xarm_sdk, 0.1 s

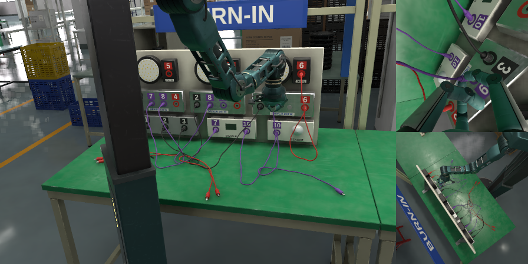R 531 260 187, 36 49 -79, 48 63 61, 20, tips 0 30 106, 11 7 149, -10 6 148. Base. Camera -232 -895 676, 32 87 -39, 93 -37 -7
arm.set_servo_cartesian([530.5, 259.5, 187.1, 142.5, -0.3, 143.1])
arm.set_gripper_position(116)
arm.move_thumb(0.0, 29.9, 106.0)
arm.move_index(11.4, 6.6, 148.8)
arm.move_middle(-10.4, 6.0, 148.2)
base.move(0.0, 0.0, 0.0)

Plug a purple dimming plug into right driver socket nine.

arm.set_servo_cartesian([532.9, 262.4, 187.0, 142.4, -0.3, 143.1])
arm.set_gripper_position(101)
arm.move_index(-9.1, -5.1, 133.6)
arm.move_middle(9.4, -5.9, 132.8)
base.move(0.1, 0.0, 0.0)
